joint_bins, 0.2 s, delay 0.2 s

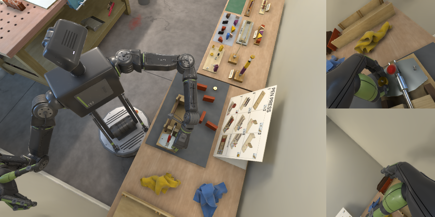R joints 26 42 45 132 -97 86 -94, 375 -319 423, 47 88 -9, 88 -47 5, 96, tips 15 -12 123, 21 106 124, 4 106 125, -13 107 122, -28 104 102. L joints 83 57 -95 92 110 -47 -28, 498 213 50, -11 -8 -99, -58 82 0, 17, tips 16 -31 124, 23 -63 125, 6 -63 125, -10 -41 57, -22 -41 52. Torso joints 368. Base. Camera 632 49 1030, -33 22 -92, 59 81 -2

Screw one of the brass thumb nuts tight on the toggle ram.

127 127 129 128 128 128 127 255 128 128 128 128 128 128 128 128 128 128 128 128 128 128 128 127 103 133 89 146 78 57 5 128 126 127 128 129 128 128 128 128 128 128 128 128 128 128 129 128 128 128
